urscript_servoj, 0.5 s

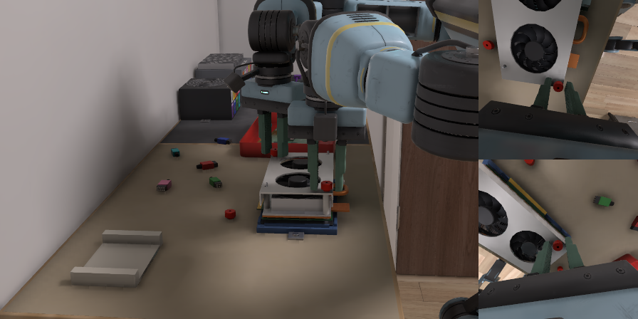R joints 127 12 -91 87 -86 91 -156, 517 -5 81, 0 0 -100, 77 -63 0, 26. L joints 123 44 -85 120 92 -94 156, 442 174 80, 0 0 -100, -98 18 0, 26. Torso joints 328. Base. Camera 537 1070 409, 4 -95 -31, -100 -3 -4
servoj([2.2086, 0.2144, -1.5810, 1.5225, -1.5017, 1.5801, -2.7187]) # right
rq_move(194) # right
servoj([2.1394, 0.7705, -1.4865, 2.0906, 1.6107, -1.6469, 2.7147]) # left
rq_move(195) # left
set_torso([0.328])
set_base([0.000, 0.000, 0.0000])

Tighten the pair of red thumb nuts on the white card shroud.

servoj([2.2080, 0.2142, -1.5804, 1.5234, -1.5007, 1.5798, -2.6865]) # right
rq_move(233) # right
servoj([2.1377, 0.7700, -1.4847, 2.0905, 1.6106, -1.6485, 2.6829]) # left
rq_move(234) # left
set_base([0.000, 0.000, 0.0001])
